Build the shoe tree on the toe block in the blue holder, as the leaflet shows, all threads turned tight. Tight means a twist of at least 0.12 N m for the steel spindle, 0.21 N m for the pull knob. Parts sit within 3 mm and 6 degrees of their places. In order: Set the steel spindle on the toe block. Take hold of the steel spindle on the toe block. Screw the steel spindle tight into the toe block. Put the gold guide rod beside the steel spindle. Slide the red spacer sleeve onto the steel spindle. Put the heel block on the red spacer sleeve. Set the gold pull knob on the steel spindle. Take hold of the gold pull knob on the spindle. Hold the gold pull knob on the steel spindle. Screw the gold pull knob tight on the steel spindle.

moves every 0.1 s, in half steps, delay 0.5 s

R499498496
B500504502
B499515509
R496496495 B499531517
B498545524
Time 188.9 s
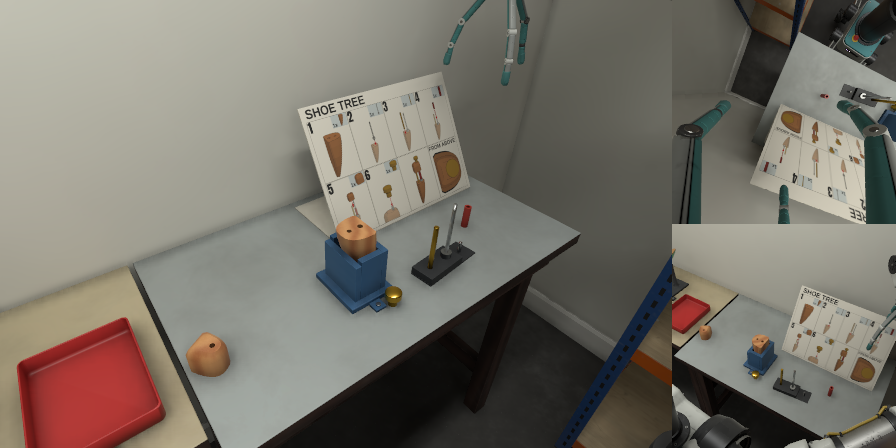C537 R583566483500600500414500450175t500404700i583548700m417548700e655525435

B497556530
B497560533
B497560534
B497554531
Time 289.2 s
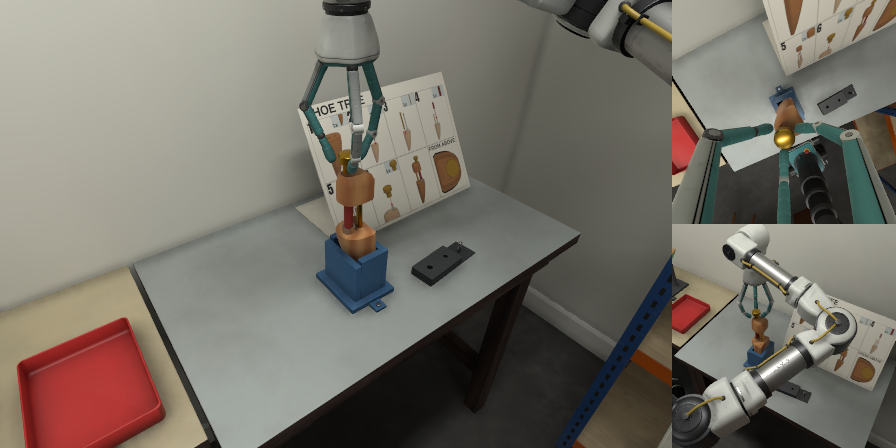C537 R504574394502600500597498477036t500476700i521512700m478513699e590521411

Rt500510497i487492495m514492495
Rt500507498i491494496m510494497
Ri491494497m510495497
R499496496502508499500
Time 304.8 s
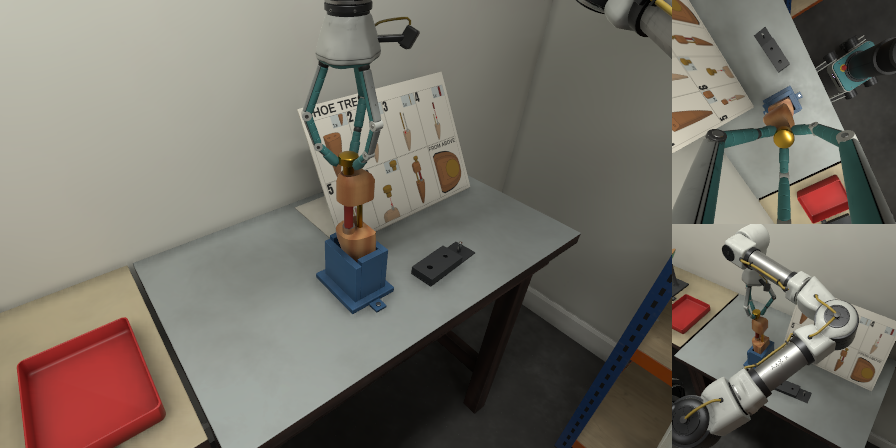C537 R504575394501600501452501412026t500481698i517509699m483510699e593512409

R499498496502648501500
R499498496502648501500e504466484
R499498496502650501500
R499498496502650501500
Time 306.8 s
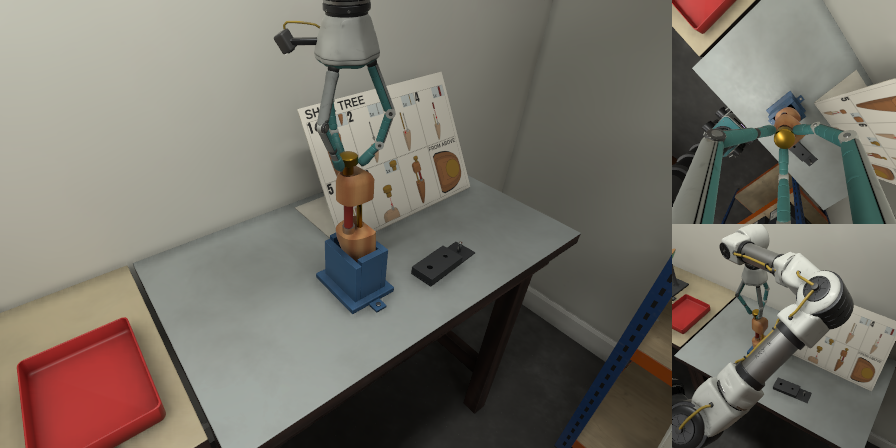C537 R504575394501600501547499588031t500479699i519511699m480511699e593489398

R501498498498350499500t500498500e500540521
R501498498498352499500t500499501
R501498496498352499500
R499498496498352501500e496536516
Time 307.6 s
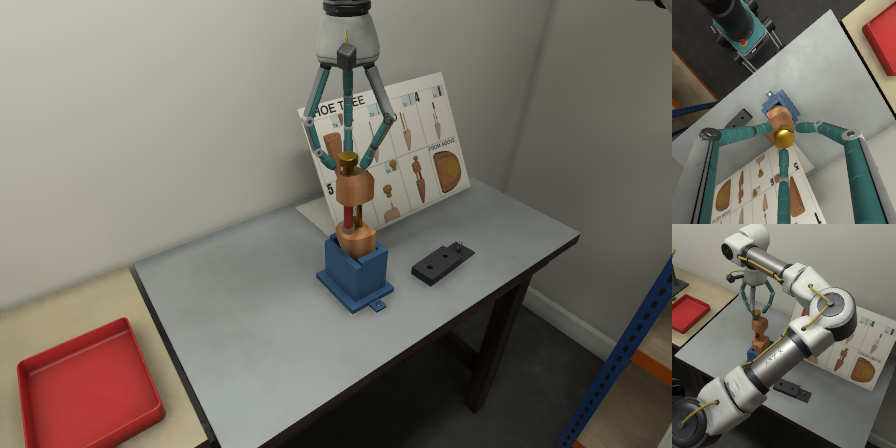C537 R504575394502600500410501544041t500473699i523513699m477513699e594502405

R499498498499352498500
R499498496498352499500e495532510
R501498498498352499500
R499498498498352499500e500528508
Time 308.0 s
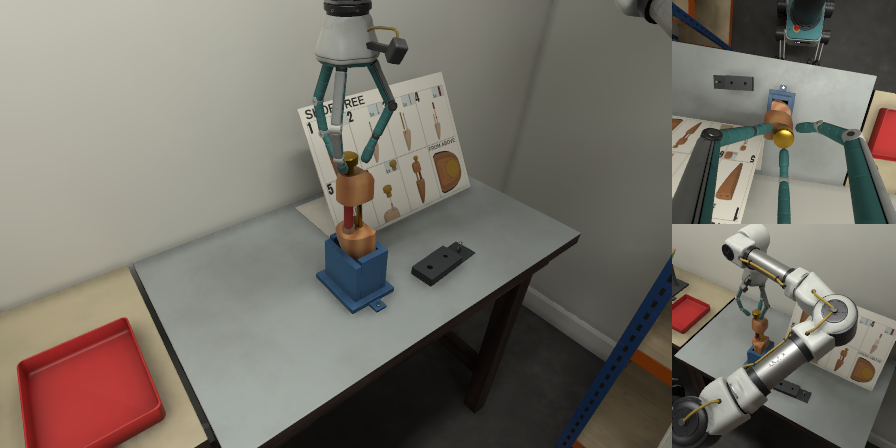C537 R504575394501600500406501465041t500473700i523513699m477513699e593507407

R499498496498350501500
R499498496498350499500
R501498496498350499500e496528507
R499498498498352499500
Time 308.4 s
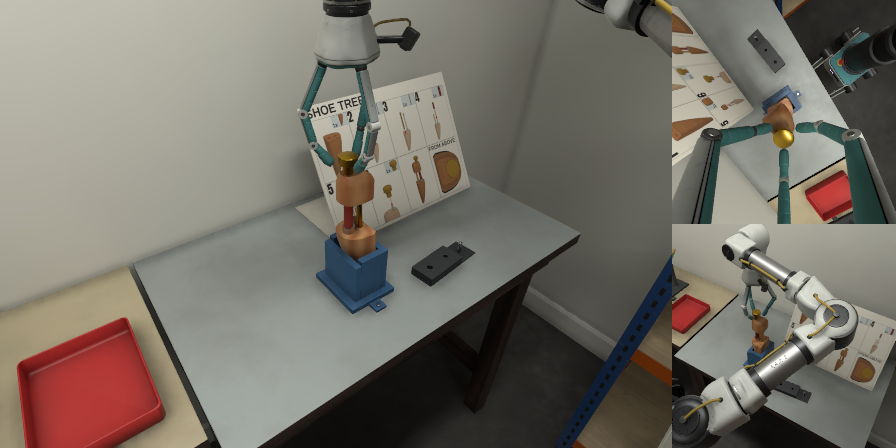C537 R504575394502600500461501408041t500473700i523513699m477513699e592512409

R501498498498352501500
R499498496498352501500t500503500i498499500m502499500e498530507
R501498496498350501500t500505500i493496500m506496500
R499496496500358500500t500505500i491495500m508495500e497524505
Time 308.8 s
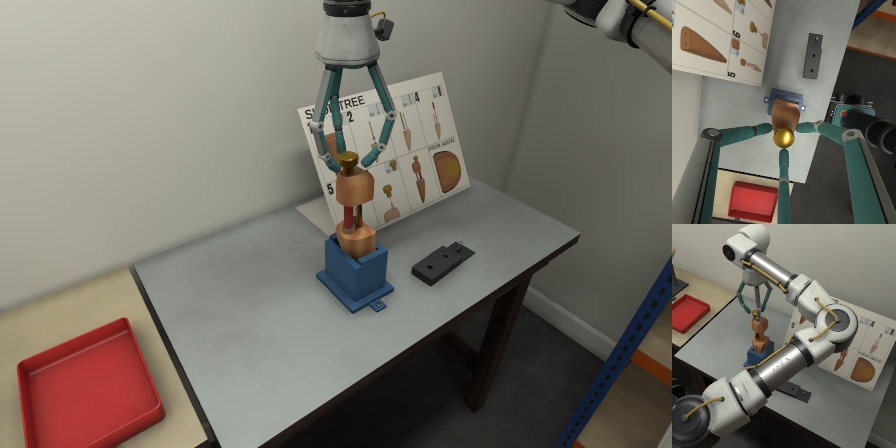C537 R504575394502600500541499409041t500473700i523513699m477513699e592517410

R499498496500398500500t500505500i496498500m503498500
Rt500505500i501500500m504498500
Rt500505499i494495498m505498499
Rt500510496i485490494m514493495
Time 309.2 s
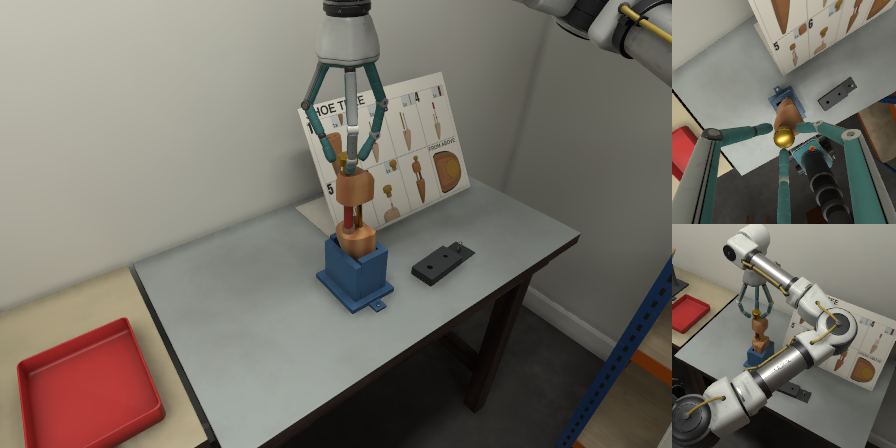C537 R504575394502600500594499467039t500475700i523513699m478513699e591521411

R501498498t500511496i481489494m517491494
Ri483490494
hold
hold
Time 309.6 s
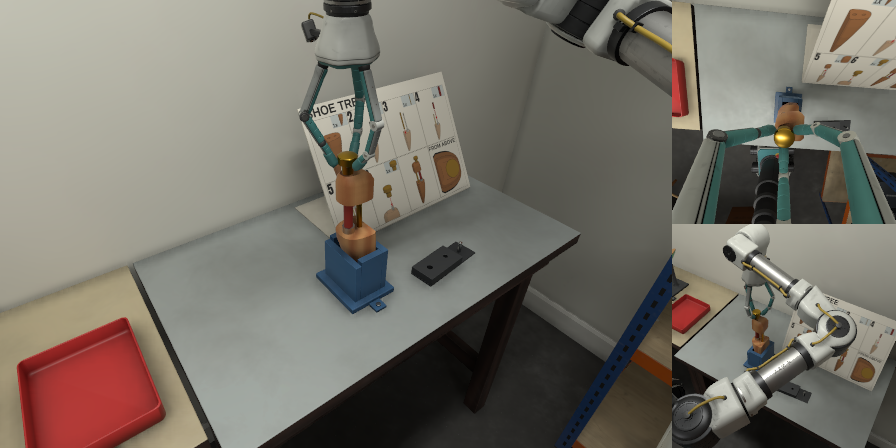C537 R504575394501600501598499519029t500480700i519512700m482510699e590524412

R499498496500542500500t500516494i476486490m524488490
R499498496502584499500t500519494i473485489m527487489e506486498
R499498498502618499500
R501496498502632501500t500518494
R501496498502636501500i472485489e511476497
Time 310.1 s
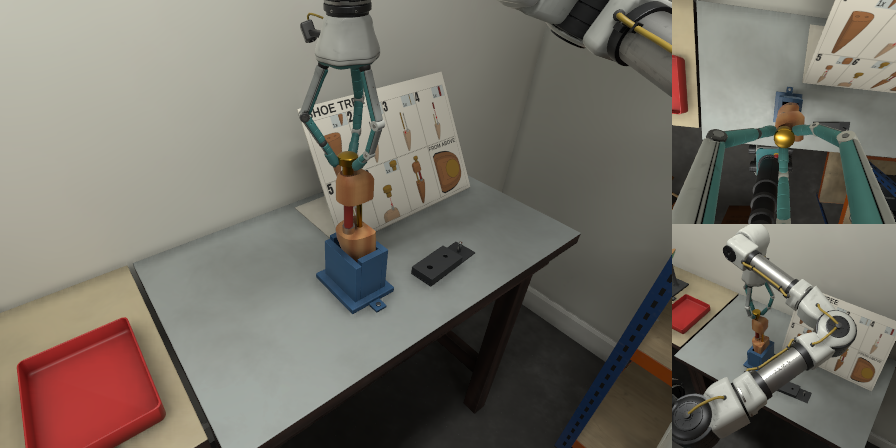C537 R504575394501600501598499521026t500481699i517511699m483509699e590524412

R501498498502638501500i472485488
R501498498502640501500
R499498496502640501500e511476495
R499498498502640501500
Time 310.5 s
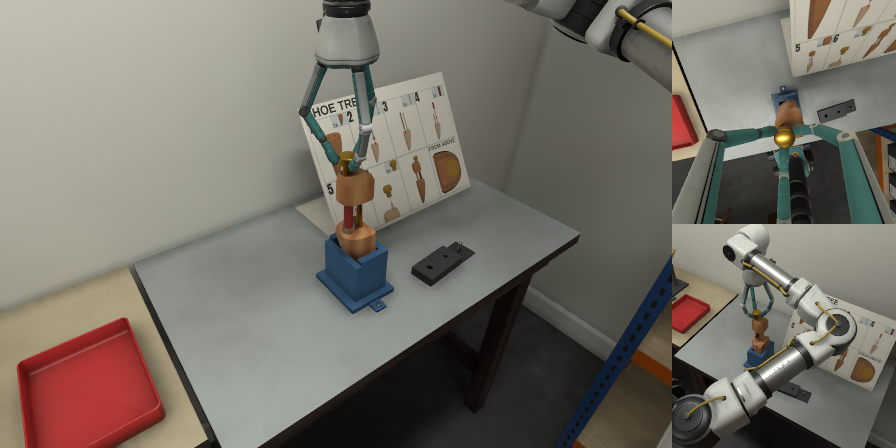C537 R504575394502600501598498478025t500482698i517511699m484509699e590522412

R501498496502638501500
R501498496502638501500i471486488m527486488e507476494
R501498496502640499500
R501498496502640499500
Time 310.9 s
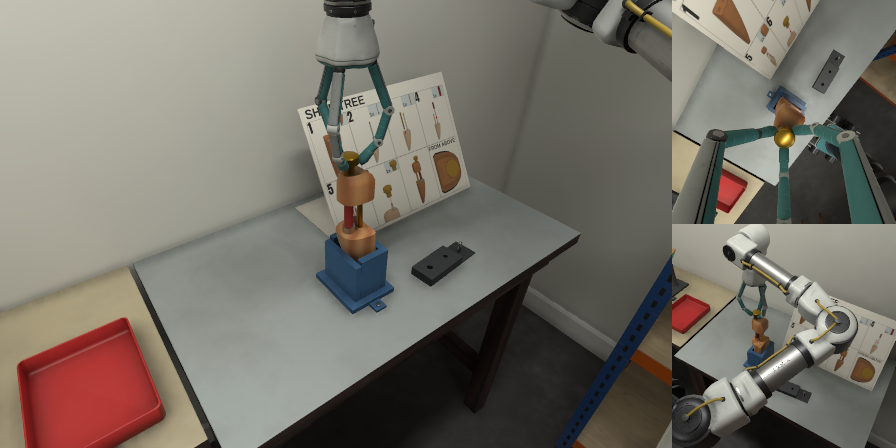C537 R504575394502600501556500417025t500482698i517511699m484509699e591519411

R499498496502640501500e506474492
R499498496502638501500
R499498496502638501500e507470489
R501498496502638501500
